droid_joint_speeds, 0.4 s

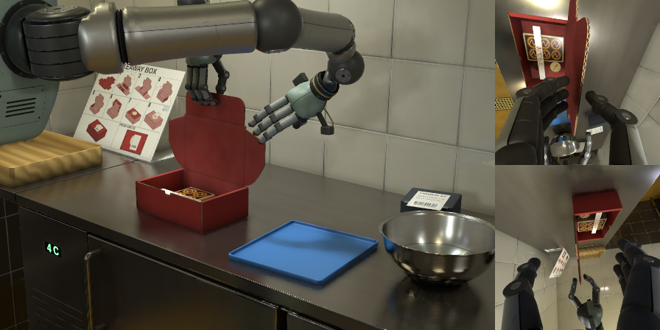R joints 97 42 -109 62 -55 55 -52, 660 -222 241, -1 74 -67, -100 3 5, 120, tips 0 -70 145, 23 67 147, 0 68 147, -23 67 147. L joints 114 2 -118 65 -65 27 -25, 670 -6 282, 17 -10 -98, 98 -1 17, 26, tips 0 22 145, 23 -21 147, 0 -21 147, -23 -21 146. Torso joints 820. Base. Camera -647 -1256 632, 73 63 -28, 65 -76 0

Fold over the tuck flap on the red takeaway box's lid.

[0.00, 0.00, 0.00, 0.00, 0.00, 0.00, 0.00, 0.12, 0.000, 0.011, 0.001, 0.000, -0.014, -0.001, 0.000, -0.017, 0.000, 0.000, -0.013, 0.000, -0.02, 0.01, 0.00, 0.02, 0.01, -0.02, 0.01, 0.90, 0.000, -0.010, 0.000, 0.000, 0.011, 0.000, 0.000, 0.012, 0.000, 0.000, 0.011, 0.000, 0.000, 0.000, 0.000, 0.000]
